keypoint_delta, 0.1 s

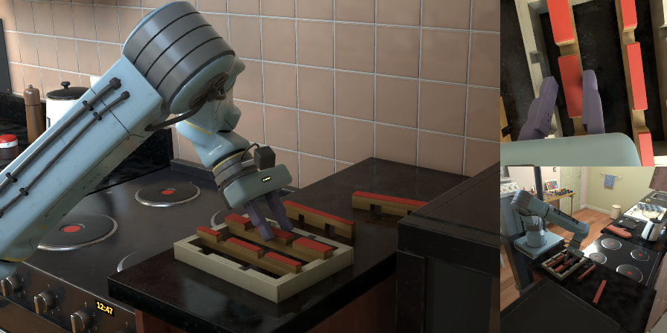R 9 441 1032, 44 78 -45, -71 0 -70, 29. Camera 1471, -1 31 95, 100 4 0

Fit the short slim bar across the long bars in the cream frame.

R503469504499500501499500501
